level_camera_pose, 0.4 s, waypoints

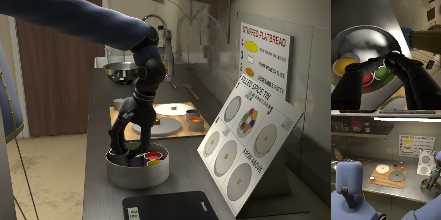R -124 482 1119, -32 93 16, -82 -36 44, 6, tips 0 -17 177, 15 11 178, -15 11 178. Base. Camera 560, 0 30 95, 100 1 0
R469621530468593516418464544006t500500500i500500500m500500500 B500500500

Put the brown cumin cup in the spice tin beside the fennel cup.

R469626530468593516418464544000t500512495i500490496m500492497
